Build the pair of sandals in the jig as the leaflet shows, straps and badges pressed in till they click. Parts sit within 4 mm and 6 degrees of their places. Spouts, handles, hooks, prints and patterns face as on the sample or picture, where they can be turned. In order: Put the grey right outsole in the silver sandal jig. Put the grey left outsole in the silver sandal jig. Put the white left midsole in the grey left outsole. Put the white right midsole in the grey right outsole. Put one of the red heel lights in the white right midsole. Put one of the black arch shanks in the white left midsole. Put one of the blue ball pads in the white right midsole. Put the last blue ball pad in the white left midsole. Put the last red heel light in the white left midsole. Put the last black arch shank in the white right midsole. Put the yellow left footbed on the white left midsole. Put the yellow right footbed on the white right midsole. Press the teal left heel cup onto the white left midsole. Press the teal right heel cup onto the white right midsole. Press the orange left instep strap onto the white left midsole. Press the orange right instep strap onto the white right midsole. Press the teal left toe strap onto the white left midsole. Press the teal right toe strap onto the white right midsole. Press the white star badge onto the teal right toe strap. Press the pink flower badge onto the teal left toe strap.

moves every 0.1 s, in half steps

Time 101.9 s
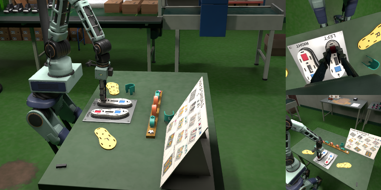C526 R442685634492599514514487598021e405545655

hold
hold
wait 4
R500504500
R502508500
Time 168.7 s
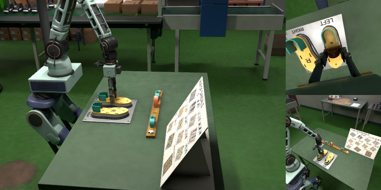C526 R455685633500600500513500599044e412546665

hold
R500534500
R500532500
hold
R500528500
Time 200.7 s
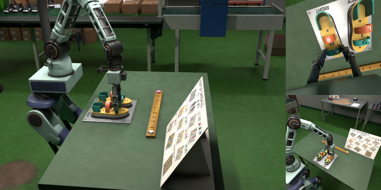C526 R463682602500600500513500599059e421552651

R500518500
R500520500
R500518500
R500512500
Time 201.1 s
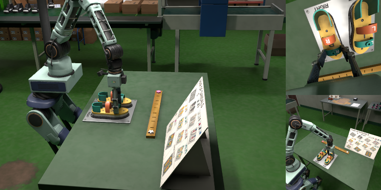C526 R463686602500600501513499599059e423553650

hold
hold
R500512500
R500522500
R500528500
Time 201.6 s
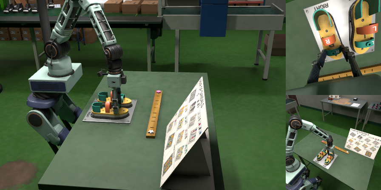C526 R463686602500600500513500599059e423554649

R502534500500500502500
hold
hold
hold
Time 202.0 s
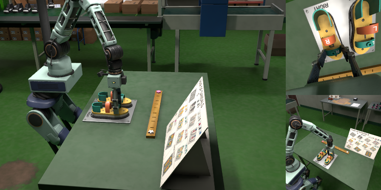C526 R463687602500600500513500599059e424554649

R500512500
R500498500
R502494500
R502494498
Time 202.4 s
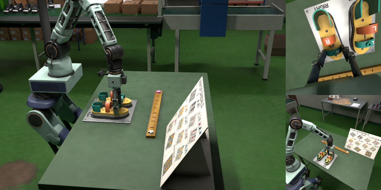C526 R463686602499600500513500599059e423554650

hold
hold
hold
R500498500
hold
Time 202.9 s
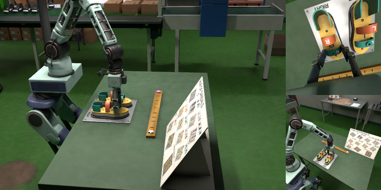C526 R463686602499600500513500599059e423554650

hold
hold
R500502500
R500504500500500500510
hold
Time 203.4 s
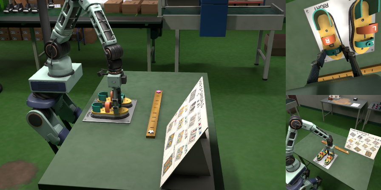C526 R463686602500600500513500599066e423554650

hold
hold
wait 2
R500490500
R500478500
